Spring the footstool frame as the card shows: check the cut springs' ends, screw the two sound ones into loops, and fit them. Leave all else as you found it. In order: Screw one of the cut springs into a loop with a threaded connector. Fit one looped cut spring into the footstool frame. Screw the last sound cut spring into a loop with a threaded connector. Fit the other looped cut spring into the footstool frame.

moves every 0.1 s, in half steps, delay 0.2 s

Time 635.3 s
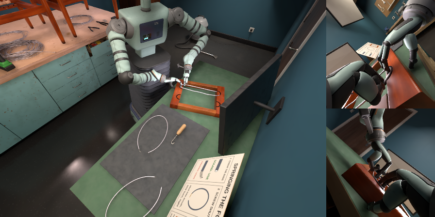C549 R529697485559579483577438484048t513509605i519569606m504569605e443644444 L543695488496593462509538592000t518463567i514457605m505463562e588637582

Li505521490
Li505522490
hold
Li505522489
Rm499474495
hold
Ri501483496 Li505522489
hold
Ri500483496
hold
R490522500 Li505522488
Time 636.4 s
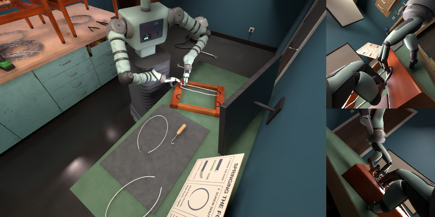C549 R529697485559579483577438484048t513509605i518569605m503569605e443644444 L543695488496593462509538592000t518463567i514459605m505463562e588637582

hold
L502502511i505522488
L502504509
L502506507
L502508507i505522488
L502510507i505522488
L503512505
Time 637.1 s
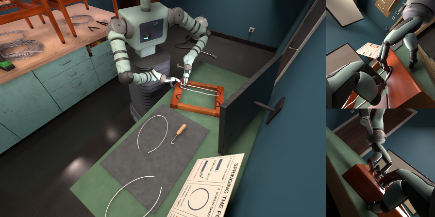C549 R529697485559579483577438484047t513509605i518569605m503569605e443644444 L543695488496593462509538592000t518463567i514459605m505463562e587638582

hold
L504510507
Rm500475496
hold
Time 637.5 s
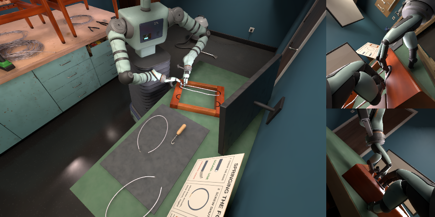C549 R529697485559579483577438484047t513509605i518569605m503569605e443644444 L543696487496592462509538592000t518463567i515461604m505463562e587638582

Ri501482497 Li505520489
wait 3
Li504519490
hold
hold
L503508505
L502508500
L500506498502498500500e502500490
Rm500474495 L499506498i504517491
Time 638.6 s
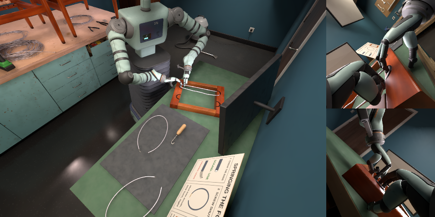C549 R529697485559579483577438484048t513509605i518569605m503570605e443644444 L543696487496593462509538592000t518463567i515461604m505463562e587639581

L499504498502500499500i504516491
L499502498504500499500i503514493
L498498493506500499500i503512493
L496494491508500500500i502511494
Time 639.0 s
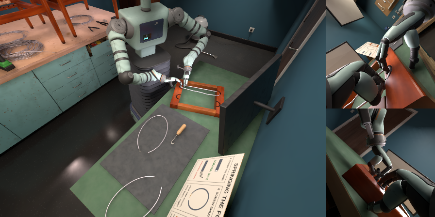C549 R529697485559579483577438484047t513509605i518568605m503569605e443644444 L543697486496593463508537593000t518463567i515465603m505463562e588638579

L496486491509500498500i502509495
L493474494509500498500i502508495
L494468501506500499500i502506497
Ri500484497 L492468508i501506497
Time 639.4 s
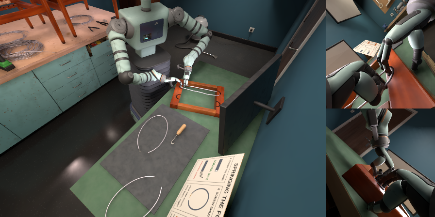C549 R529697485560579483577438484047t513509605i518568605m503569605e443644444 L543696484497595468509532594000t518464568i516468601m505463562e589636574

L491480510i501506497
Ri501485497m500476495 Li501507497
L495492503i501506497
Li501507497
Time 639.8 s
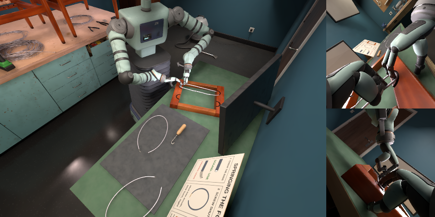C549 R529697485560578483577438484046t513509605i517568605m503568605e443644444 L542691485498596471509529595000t518463568i515464603m505463562e591633573

Li499504498
Ri501487498m499477496 Lt500499500i498497501
Rm499477495 Li499497501
hold
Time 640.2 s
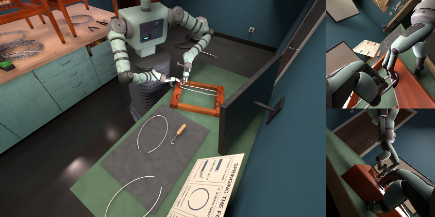C549 R529697485560578483577438484046t513509605i517567605m504568605e443644444 L542690485497596471509529595000t518464568i516466602m505463562e591632573

Ri502487498m500478495
Ri502488499 L497498497
hold
hold
Rm499478496
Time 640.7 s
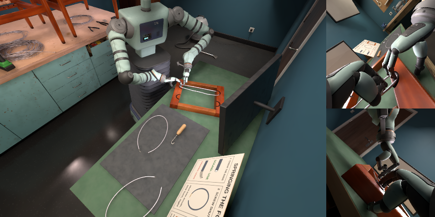C549 R529697485560579483577438484046t513509605i517568605m503569605e443644444 L542690485497596471509529595000t518464568i516464603m505463562e591632573

Ri502488499
hold
Ri502489499
Ri502489498
hold
hold
hold
hold
Ri502490499m499478496
hold
hold
hold
hold
Ri502490499
hold
Ri502491499m499479496
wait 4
Ri503491499
hold
hold
Rm500478495
hold
hold
hold
Rm499478496
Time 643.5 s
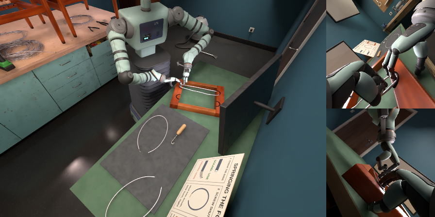C549 R529697485559579483577438484047t513509605i518569605m504570605e443644444 L542690485497596471509529595000t518464568i516464603m505463562e591632573

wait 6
Ri502491500m498477496
hold
hold
Rt500500499i502491499 L494500501489500502500
L489502503479502503500
L486502505475504502500
Rt500500501 L487502503477502503500
Rt500500501 L491506502485500501500
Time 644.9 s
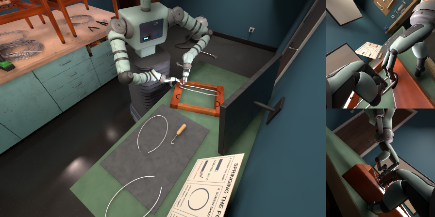C549 R529697485559579483577438484048t513510604i517569605m503570605e443644444 L541690485496593463509537593000t518464568i516464603m505463562e589636577

L496508501
Rm500476495 L496508499
Ri503491499 L498508500i499498501
L498508501500500500500
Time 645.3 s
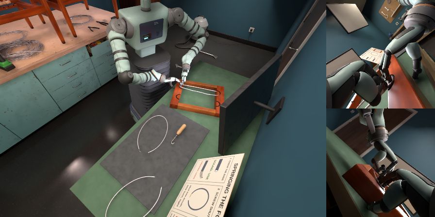C549 R529697485559579483577438484048t513510605i517569605m503570605e443644444 L539692486495588453510547588000t518464568i516464603m505463562e585642583

L499508504498500501500i499497501
L499508506496500501500i499496501
L498508508496500499500i499496501
L500508508496500501500e492506515
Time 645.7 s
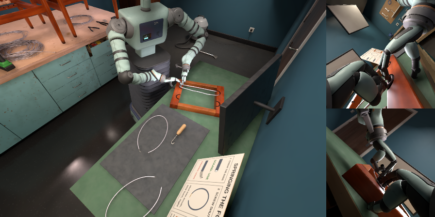C549 R529697485559579483577438484047t513510605i517569605m503570605e443644444 L539692486494587452509549587000t518463568i515461604m505463562e584642585

L500508508496500501500
Rm500475495 L500510508496500501500i500501500
L499510506494500501500i500503499
L499510504i501505498
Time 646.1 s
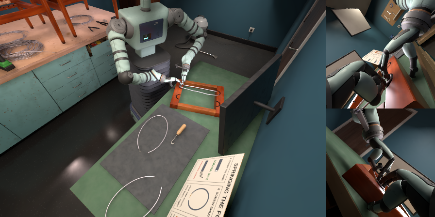C549 R529697485559579483577438484047t513510605i518569605m503570605e443644444 L539692488494585448510552585000t518463568i514456606m505463562e582643589

L498512501498498501500i501508498
L499512498496498501500i502511497
L498514500498500500500i502512496
hold
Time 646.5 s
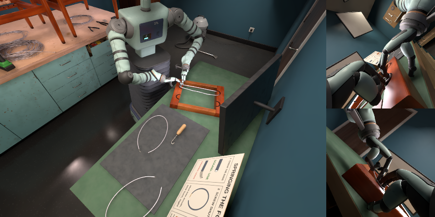C549 R529697485559579483577438484047t513510605i518569605m504570605e443644444 L539693489494583444509556582000t518463568i513451607m505463562e579646593

L499514498502500500500i502513496
Li503517495
Li503518494
Rm499474495 Li503519494
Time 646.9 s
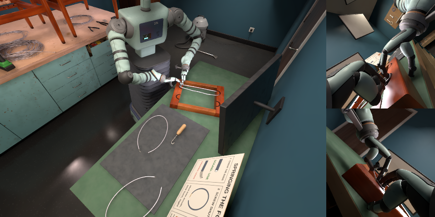C549 R529697485559579483577438484047t513510605i518569605m504570605e443644444 L539693489494581442509558581000t518463568i513451607m505463562e577647594

Li503520493
Li504520492
Li504521492
L496514501506500499500i503521491
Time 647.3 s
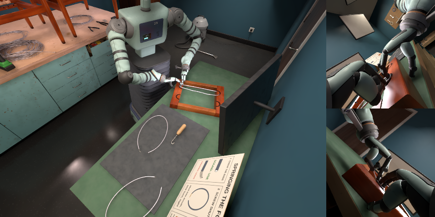C549 R529697485559579483577438484047t513510605i518569605m503570605e443644444 L539693489494581442509559581000t518463568i515454606m505463562e577648594

L497514503511500498500i505523490
Ri503491500 L499514506512500501500i505524490
L498514508512500501500i505525489
Rm500474494 L498514508513500499500i505526488
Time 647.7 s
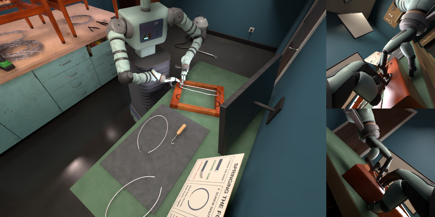C549 R529697485560579483577438484047t513510605i518569605m503570605e443644444 L539693489494583444509556582000t518463568i513453606m505463562e579646593

L498512508513500499500i506528487
L498514510513500499500i506529486
L499514512512502501500i507531485
Ri502491499 Li507532484
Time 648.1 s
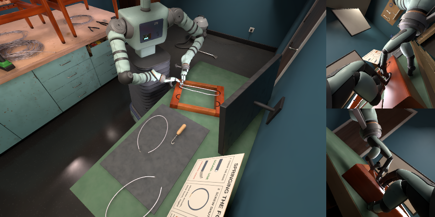C549 R529697485560579483577438484047t513510605i518569606m504570605e443644444 L539693490495586449510551585000t518463568i513452607m505463562e582644590

L498514510506500499500i507534483
Li506526484
hold
Rm499474494
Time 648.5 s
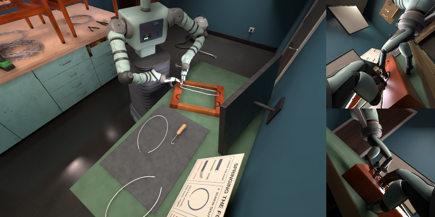C549 R529697485560579483577438484047t513510605i518568606m504570605e443644444 L539693490495588452510548587000t518463568i515461604m505463562e583642589

hold
Li506524485
hold
Ri502492499 L498510508504496501500
L497512505506492499500i506523485
L497512505508490500500
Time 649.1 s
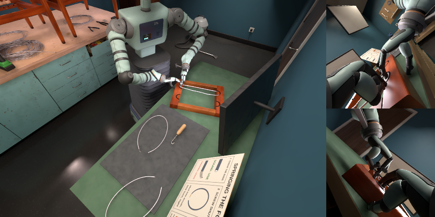C549 R529697485560579483577438484047t513510605i518568606m503570605e443644444 L539693490495588452510548587000t518463568i515462604m505463562e584642589

Ri502493499 L494512507508490500500i505522486
L492514506506490499500
L490514506504488501500
L488514505503486503500
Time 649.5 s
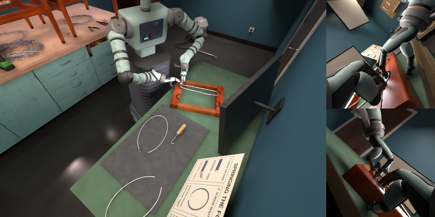C549 R529697485560579483577438484047t513510605i518568605m503570605e443644444 L539693490499589455504545589000t518463568i515462604m505463562e583643588

Rm500473494 L486514505503486503500i505522487
Ri502494499 L484514506504486501500e477524501
L483514504504486501500i505521487
L485514503504486501500i505521487
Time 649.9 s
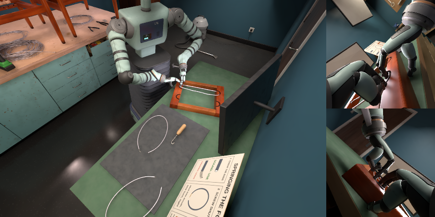C549 R529697485560579483577438484047t513510605i518568605m503569605e443644444 L538693490503589455494545589000t518463568i515461604m505463562e579648588

L487514503504488501500i505521488
L489514503502492500500i505520488
Ri502495499 Li505520488
L493514504504500501500i504519489
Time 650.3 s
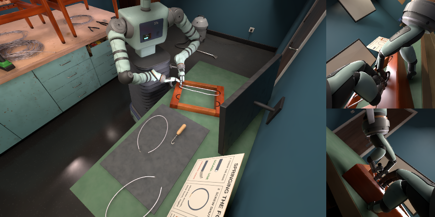C549 R529697485560578483577438484047t513510605i518568605m503570605e443644444 L536693490507589456486545588000t518463568i515462604m505463562e575652588

hold
hold
Li504518490
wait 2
Ri502496500 Li504517491
hold
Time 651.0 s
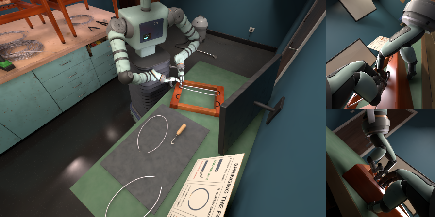C549 R529697485560579483577438484047t513510605i518568605m503570605e443644444 L536693490508589456485545588000t518463568i515461604m505463562e574653588

hold
Li504517491
hold
Li504516491
Ri502496500
Rm500473493 Li503516492
Ri502497500 Li504517491
hold
Rm501473493 Li503516492
hold
Li503515492
hold
Ri502497499 Li503515493
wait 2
Li503514493
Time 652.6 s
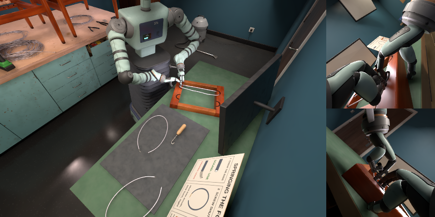C549 R529697485560579483577438484047t513510605i518569605m504570605e443644444 L536693490508589456485545588000t518463568i515461604m505463562e574653588

hold
Ri501498500
Rt500500499
Li503514493
hold
Rm499472493 Li503513494
Ri501498500
Rt500500501i501498500
hold
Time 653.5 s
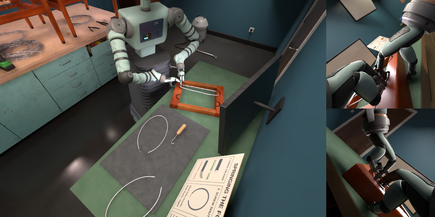C549 R529697485560579483577438484047t513510604i518569605m503570605e443644444 L536693490508589456485545588000t518463568i515461604m505463562e574653588

R493520496504500507500
R490518498504498507500 L497512497
R488518497504496507500 L499514498
R486518499m501472493 L500514498i502512494
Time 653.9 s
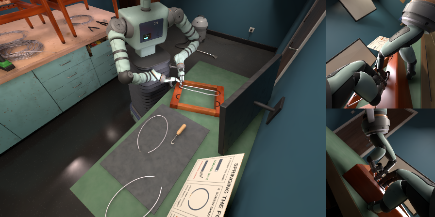C549 R529697485560579484577438485047t513510605i517569605m502570605e443644444 L536693490508589456485545588000t518463568i515461604m505463562e574653588

R486516499504498507500
R486516499505496505500e504492493 L500514500i502510495
R485516501505496505500i503496499m501471492e503492495
R484516500505496505500 L498514500i501508496
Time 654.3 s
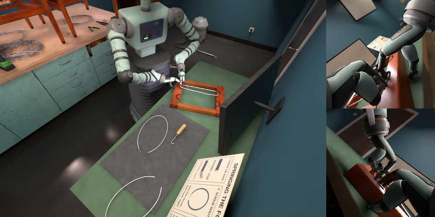C549 R528697485559579485578439487048t513510605i517571606m503571605e443642443 L537693489507589456485545588000t518463568i516463603m505463562e574653588

Ri503494500
R485514503t499498499i503493499 L500514502i501506497
Rm501469491
Ri502492499 Li500505498
Rt499498500i502491499
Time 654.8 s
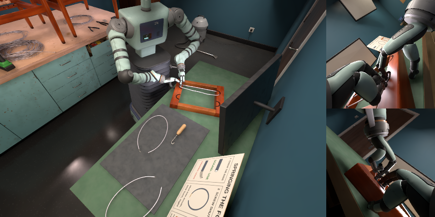C549 R528697485560579487579439489049t513510604i518572606m503573605e444640441 L537693489507590456485544588000t518463568i516464603m505463562e574653588

Li500504498
Ri502490499 Li501505498
Li500503499
Rt500498500i502489498m500469490 Li500502499
hold
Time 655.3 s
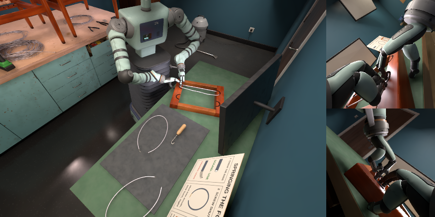C549 R528697485559579487579439489050t512510604i518572606m504572605e443640441 L537693489507590456485544588000t518464568i515464603m505463562e574653588

Ri501489498 Li500501499
Ri501489498 Li499500500
Rt500499501 Li499499500
hold
Ri502489498
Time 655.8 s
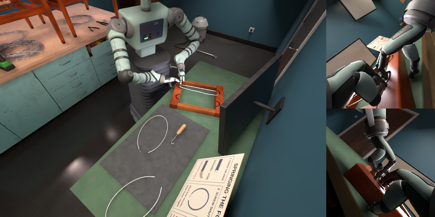C549 R528697485560579487579439489049t512509604i518570605m503571605e443640441 L536693489507590456485544588000t518464568i515464603m505463562e574653588

hold
Ri502488499 Li499498501
Rt501498500 Li499497501
R485516501503500505500m501471492
R487514501506500510500i502488498 Li499500500
R492510500510500517500 Li499499500
R494508501514500520500t500500499
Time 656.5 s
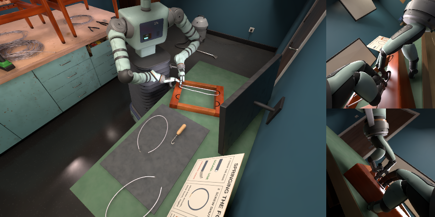C549 R528697485559580487579440489048t513509605i518570605m503571605e444640441 L537693490507590456485544588000t518463568i515463604m505463562e574653588

R496508499514500520500t500500499i501491498m500475494
R496506499515500524500i501492499
R497504497516498529500m500477495e527458484 Li499498500
R497504497515498530500t500498500i502496499m500479496 Li499498501
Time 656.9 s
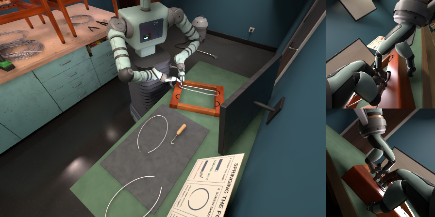C549 R528696485549587493585450485047t513509604i518567605m503568604e445636439 L536693489507590456485544588000t518464568i515463603m505463562e574653588

R497504497515498532500t500500501i502495499m501479496 Li499497501
R497502497515498530500t500498500i502500500m500483498 Li499497501
R499500498515498530500t500501500i501498500m500481498 Li499496501
R499498498517498531500t500497500i501504500m499487500
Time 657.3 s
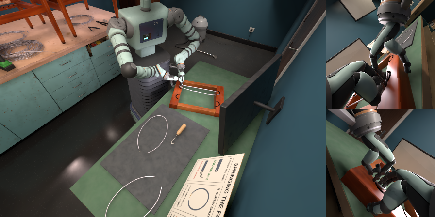C549 R529694485531595501594469483046t513508604i518566605m504566603e452626436 L536693490507590456485544588000t518463568i515462604m505463562e574653588

R499496496518498529500i501505500m499489501e537436499
R499496496514498526500i501506500m500491500
R503496495511496523500i500506500m500493500 Li499495501
R508496494509496521500i500507500m500494500
